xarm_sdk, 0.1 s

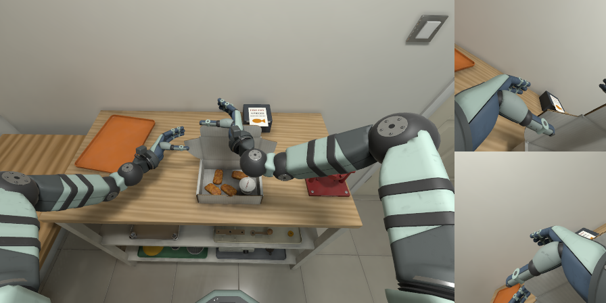R 598 45 290, 48 88 -1, 88 -48 2, 81, tips 13 -10 103, 18 89 104, 3 90 105, -11 90 102. L 614 149 159, 30 -95 -4, -95 -30 10, 81, tips 12 11 103, 18 -89 104, 3 -90 106, -11 -90 102. Base. Head 0 52. Camera 128 2 702, 62 0 -78, 0 -100 0
right.set_servo_cartesian([597.7, 44.6, 290.2, 112.1, -88.7, 129.5])
right.set_gripper_position(850)
right.move_thumb(12.5, -10.4, 103.3)
right.move_index(17.7, 89.0, 104.3)
right.move_middle(3.3, 89.6, 105.3)
right.move_ring(-10.5, 89.9, 102.2)
left.set_servo_cartesian([613.7, 149.3, 159.1, 112.6, -83.8, -5.0])
left.set_gripper_position(850)
left.move_thumb(12.4, 10.9, 103.0)
left.move_index(18.2, -89.1, 104.2)
left.move_middle(2.9, -89.9, 105.7)
left.move_ring(-10.6, -90.1, 102.4)
base.move(0.0, 0.0, 0.0)
head.move(0.1, 51.6)

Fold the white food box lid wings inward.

right.set_servo_cartesian([580.5, 43.8, 277.1, 79.1, -88.1, 162.4])
right.move_thumb(12.5, -10.3, 103.3)
left.set_servo_cartesian([615.1, 149.1, 158.4, 112.6, -83.7, -5.0])
left.move_thumb(12.4, 11.1, 103.5)
left.move_index(18.1, -89.3, 104.7)
left.move_middle(3.0, -90.1, 105.7)
left.move_ring(-10.5, -90.1, 102.4)
base.move(0.0, 0.1, 0.0)
